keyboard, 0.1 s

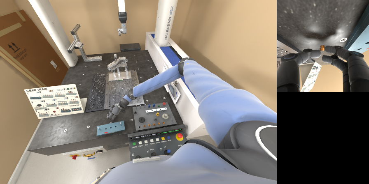R -284 856 446, -67 74 -11, 1 -14 -99, 5, tips 0 -17 159, 15 14 161, -15 8 158. Base. Camera 872, 0 75 66, 100 0 0

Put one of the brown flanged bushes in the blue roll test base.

> w1 k1 j3 x5
